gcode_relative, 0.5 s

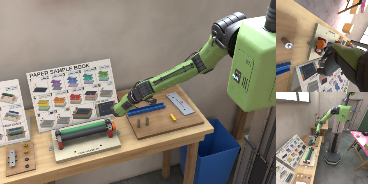R 396 -510 124, 17 -84 -51, 77 44 -46, 15, tips 15 26 124, 16 68 125, 6 43 74, -10 40 66. Base. Camera 651 631 1052, -25 -77 -58, -95 31 -1

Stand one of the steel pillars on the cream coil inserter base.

G91 G1 X-36.3 Y7.9 Z-8.1 A18.5 B-7.1 C-21.4 S15.0
